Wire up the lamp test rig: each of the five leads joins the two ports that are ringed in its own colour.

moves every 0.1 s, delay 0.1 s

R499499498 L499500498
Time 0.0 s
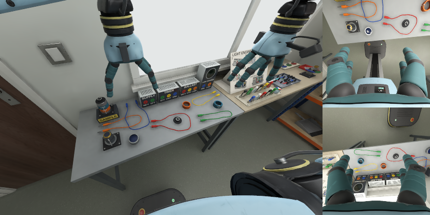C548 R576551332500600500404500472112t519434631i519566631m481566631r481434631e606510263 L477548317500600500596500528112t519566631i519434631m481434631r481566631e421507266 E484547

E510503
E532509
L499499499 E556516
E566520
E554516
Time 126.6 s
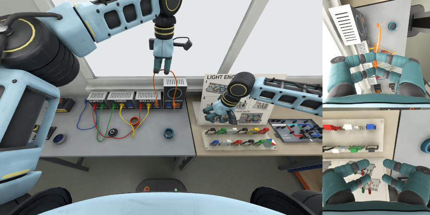C552 R564614320499600500400499500023t519480609i519520609m481520609r481481609e617542267 L504568347499600499490499401000t519505607i519494607m481493608r481505608e446525298 E500552

L519539505501489499500
L509543502
L503544499
L500543496e494516506
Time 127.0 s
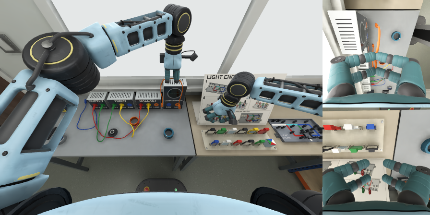C552 R564614320499600500400499500023t519480609i519520609m481520609r481481609e617542267 L509582349500600500500500400000t519505607i519494607m481493608r481505608e450532300 E500552

L499543493e492514505
L499541485
L498539477
L499536469
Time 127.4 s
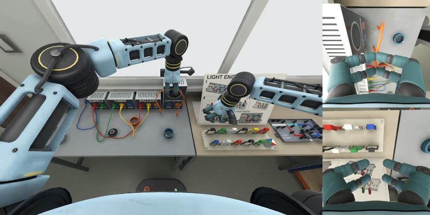C552 R564614320499600500400499500023t519480609i519520609m481520609r481481609e617542267 L510596345500600500500500400000t519505607i519494607m481493608r481505608e446536302 E500552

L498534465
L499533463
L499533463
L499534463e492506501
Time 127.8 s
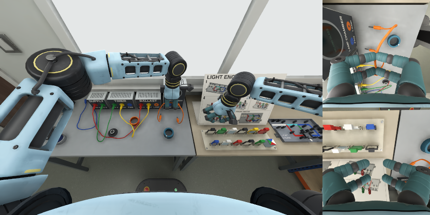C552 R564614320499600500400499500023t519480609i519520609m481520609r481481609e617542267 L510608333500600500500500400000t519505607i519494607m481493608r481505608e440539303 E500552

L498534463
L499534463
L499533463
L499533463
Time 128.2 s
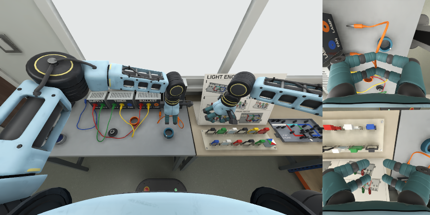C552 R564614320499600500400499500023t519480609i519520609m481520609r481481609e617542267 L510620321500600500500500400000t519505607i519494607m481493608r481505608e439541303 E500552

L499533463
L499533463
L499533463
L499534463e508513501
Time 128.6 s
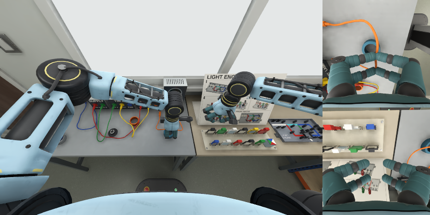C552 R564614320499600500400499500023t519480609i519520609m481520609r481481609e617542267 L509631309500600500500500400000t519505607i519494607m481493608r481505608e439546304 E500552

L499533463e511511500
Re500498500 L499530466
L499525471
L499515481
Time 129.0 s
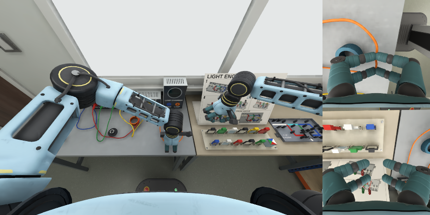C552 R564613320499600500400499500023t519480609i519520609m481520609r481481609e617542267 L509642297500600500500500400000t519505607i519494607m481493608r481505608e443549304 E500552

hold
L499502497
hold
hold
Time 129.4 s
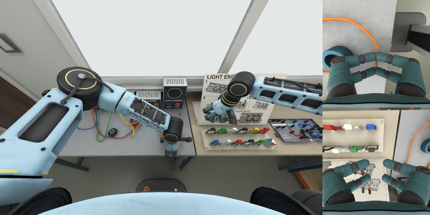C552 R564614320499600500400499500023t519480609i519520609m481520609r481481609e617542267 L509644295500600500500500400000t519505607i519494607m481493608r481505608e444550304 E500552

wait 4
R498499499 L497500500
hold
hold
R498499499
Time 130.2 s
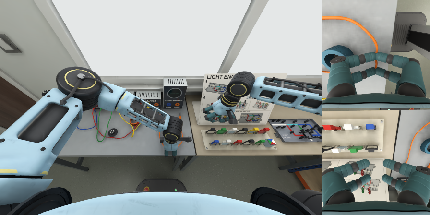C552 R564614320499600500400499500023t519480609i519520609m481520609r481481609e617542267 L509644295500600500500500400000t519505607i519494607m481493608r481505608e444550304 E500552

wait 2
Lt500489490i500517483m500517482r500483482
Lt500498496i500506493m500507492r500494492
Lt500510501i500492500m500493500r500509500
Lt500514502i500487502m500488501r500515501
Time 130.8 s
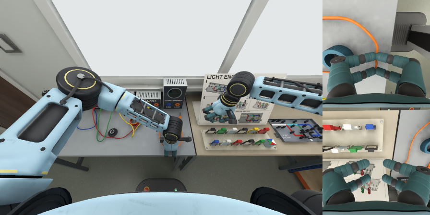C552 R564614320499600500400499500023t519480609i519520609m481520609r481481609e617542267 L509644295500600500500500400000t519508606i519493606m481492607r481506607e444550304 E500552

Lt500514503i500485503m500486503r500516503
Lt500508501i500491502m500491502r500510502
Lt500502501m500496501r500504501
Lt500499500
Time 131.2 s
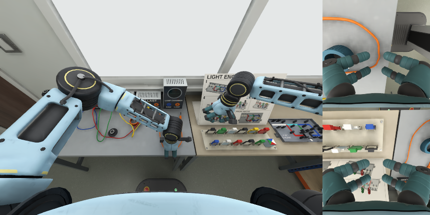C552 R564614320499600500400499500023t519480609i519520609m481520609r481481609e617542267 L509644295500600500500500400024t519520609i519480609m481480609r481520609e444550304 E500552

R496499500 L499493499t500499500
R491500500 L499480499
R484501501 L497468508500508500500
R478502501 L492462522500522500500
R472502502 L487463539500538500500
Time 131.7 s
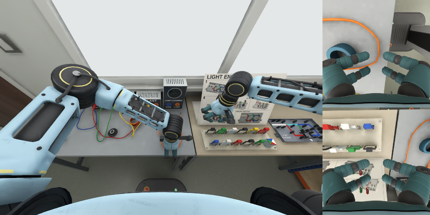C552 R561614320500600500400500500023t519480609i519520609m481520609r481481609e615541271 L508637297500600500495500400023t519520609i519480609m481480609r481520609e440546304 E500552

R467502503 L483467552500550500500
R464502503 L481471559500557500500
R464503502 L481473561500560500500e482496498
R467503502 L481475560501559500500e490497499
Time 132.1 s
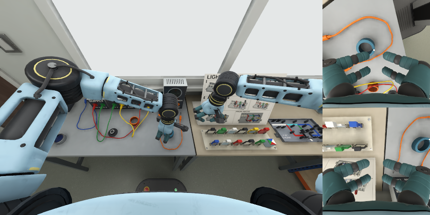C552 R550615321500600500400500500023t519480609i519520609m481520609r481481609e609540279 L503626314500600500442500419023t519520609i519480609m481480609r481520609e432543303 E500552

R471502502 L482475557501557500500
R476502501 L484478550501550500500i500501500
R481501501 L487483539501540500500
R487500500501500500500 L491489526501527501500
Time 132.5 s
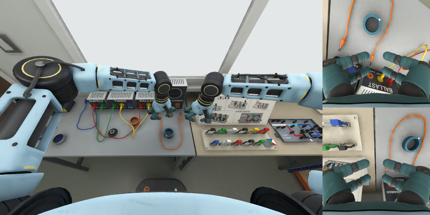C552 R541616322500600500400500500023t519480609i519520609m481520609r481481609e603539285 L498619333501600499405501469023t519520609i519480609m481480609r481520609e430543303 E500552

L495494513501515501500
hold
hold
hold
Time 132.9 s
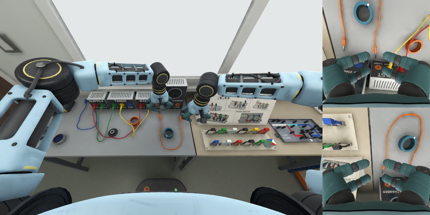C552 R538616322500600500400500500023t519480609i519520609m481520609r481481609e602539286 L496616338500600500401500487023t519520609i519481609m481480609r481520609e430543303 E500552

hold
hold
hold
L500513499500499500500
L501530500500498500500
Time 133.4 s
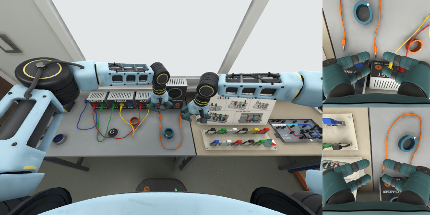C552 R539616322500600500400500500023t519480609i519520609m481520609r481481609e602539286 L496617338500600500401500487023t519520609i519481609m481480609r481520609e431544303 E500552

L501551501500497500500e512525503
L501563501500496500500e515531502
L501565501e515532500
L501560500501497499500
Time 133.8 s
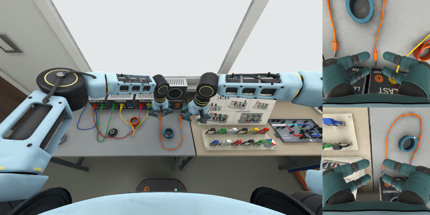C552 R539616322500600500400500500023t519480609i519520609m481520609r481481609e602539286 L497636339499600499401499483023t519520609i519481609m481480609r481520609e435553303 E500552

L500549500
L499538499
L499523498
hold
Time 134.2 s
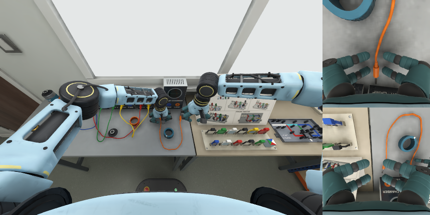C552 R539616322500600500400500500023t519480609i519520609m481520609r481481609e602539286 L497650339500600500402500482022t519519608i519481608m481481608r481520608e438561303 E500552

Li500499501m500500501r500500501
hold
hold
Lt500501502
hold
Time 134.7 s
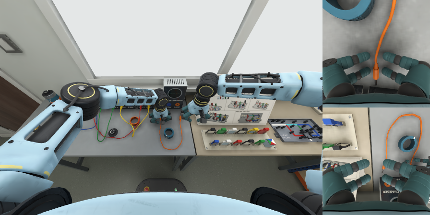C552 R539616323500600500400500500023t519480609i519520609m481520609r481481609e602539286 L497650340500600500402500482022t519519608i519481608m481481608r481519608e438562304 E500552

Li500498502m500500502r500501502
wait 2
Lt500496501i500504501m500504501r500496501
hold
L499506499t500496501i500504501m500504501r500496501
Lt500496501i500504501m500504501r500496501
R499500500 Lt500496501i500504501m500504501r500496501
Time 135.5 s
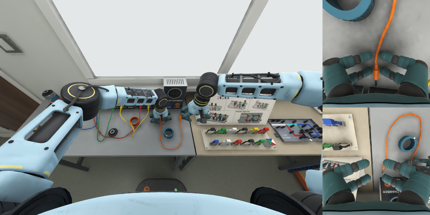C552 R539616323500600500400500500023t519480609i519520609m481520609r481481609e602539286 L497650340500600500402500482011t519514608i519486608m481486608r481514608e438562304 E500552

Lt500496501i500504501m500504501r500496501
Lt500496501i500504501m500498501r500502501
Lt500496501i500504501m500498501
Lt500496501i500504501
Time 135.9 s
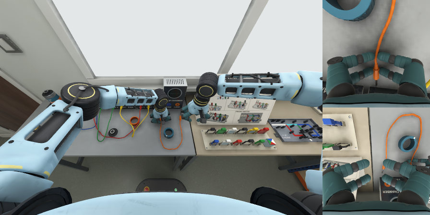C552 R538616323500600500400500500023t519480609i519520609m481520609r481481609e602539286 L497650340500600500402501482002t519508608i519490608m481487608r481513608e438562304 E500552

Lt500500501i500499501m500499501r500501501
Lt500496497i500508495m500509495r500491495
Lt500491492i500516487m500517487r500483487
Lt500487488i500521480m500521481r500479481
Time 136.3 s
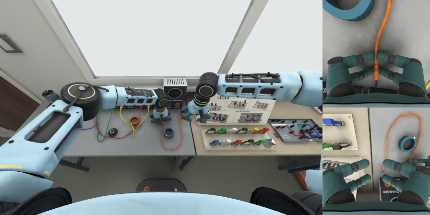C552 R538616323500600500400500500023t519480609i519520609m481520609r481481609e602539286 L497651340501600500402501482000t519507607i519491607m481489607r481512606e438562303 E500552

Lr500480482
L499496499t500488490i500519482m500519483r500481483
L499482499i500516485
L497465497500503500500
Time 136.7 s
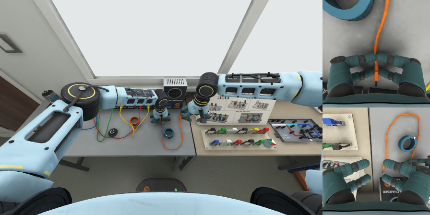C552 R538616323500600500400500500023t519480609i519520609m481520609r481481609e602539286 L497649339500600500402500482000t519506605i519495605m481489606r481511606e438561303 E500552

L494451494500507500500r500480483e483471502
L488453492500512500500e480472501
L481467496499515500500e479479499
L480488501499513500500i500517484
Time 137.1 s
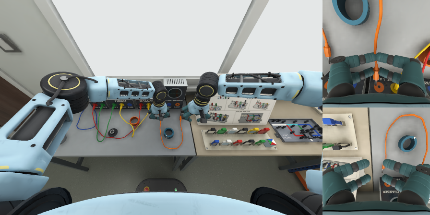C552 R538616322500600500400500500023t519480609i519520609m481520609r481481609e602539286 L494635338501600501400501493000t519506605i519495605m481489607r481511607e431551303 E500552

L486508507
L493517507
L498513505500501501500
Lt500489491
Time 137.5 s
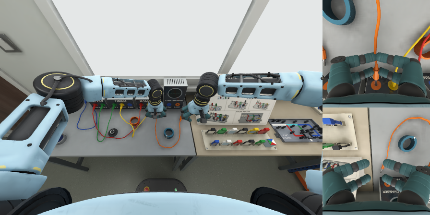C552 R539616322500600500400500500023t519480609i519520609m481520609r481481609e602539285 L491638340500600500400500500000t519506605i519495605m481489607r481511607e430554303 E500552

hold
Lm500520482
hold
hold
hold
